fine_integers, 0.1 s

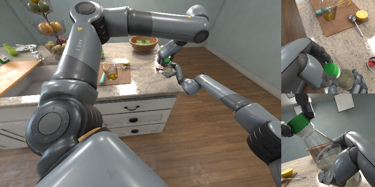R 663 275 109, -3 94 -34, 85 20 49, 39, tips 17 16 122, 26 70 123, 6 73 124, -15 78 120. L 606 254 208, 50 3 -86, 65 -67 35, 25, tips 16 -24 123, 25 -66 125, 6 -64 124, -14 -59 121. Camera 113 50 476, 53 43 -73, 63 -78 0
66267,27465,10923,-10399,-19214,-13320,3882,1678,1627,12237,2568,7022,12342,560,7297,12393,-1540,7821,12047,60595,25369,20806,26210,11691,7235,2514,1613,-2359,12349,2525,-6630,12519,560,-6417,12445,-1361,-5861,12108

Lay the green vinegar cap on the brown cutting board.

66240,27420,11016,-10403,-19245,-13299,2413,1988,4720,11544,2383,5234,11891,560,6314,12027,-1555,7347,11992,60524,25316,20869,26212,11669,7239,1045,2117,-5615,11195,2326,-4488,11769,560,-5520,12095,-1389,-5868,12109
